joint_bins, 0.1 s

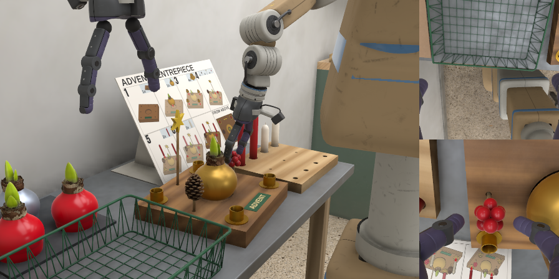R joints 83 39 -114 106 -56 -26 62, 398 -268 100, 26 1 -97, -1 100 1, 51, tips 0 -34 146, 0 34 147. L joints 125 19 -114 106 -69 28 -95, 372 172 337, 0 0 -100, 0 -100 0, 126, tips 0 75 146, 0 -74 147. Torso joints 618. Base. Camera -11 650 464, 44 -84 -31, -89 -46 0

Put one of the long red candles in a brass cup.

134 130 132 133 116 132 144 104 128 128 128 128 128 128 128 128 128 128 128 128 128 255 128 128 128 128 128 128 128 128 128 128
